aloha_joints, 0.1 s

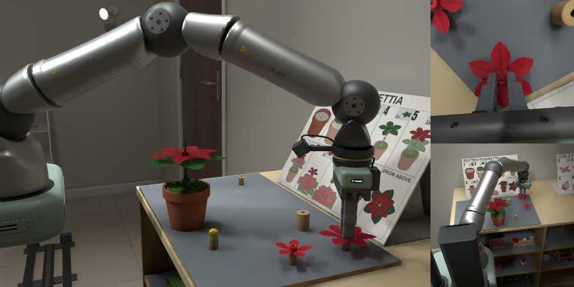R joints 25 60 -18 58 17 64 -13, 609 -378 869, 0 0 -100, 49 87 0, 13. Torso joints 505. Base. Camera 154 -940 1178, 34 92 -22, 94 -35 -1
[0.439, 1.042, -0.311, 1.019, 0.297, 1.116, -0.226, 0.11, 0.505, 0.000, 0.000, 0.000]

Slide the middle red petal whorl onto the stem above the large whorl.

[0.439, 1.026, -0.312, 1.020, 0.293, 1.130, -0.224, 0.11, 0.505, 0.000, 0.000, 0.000]
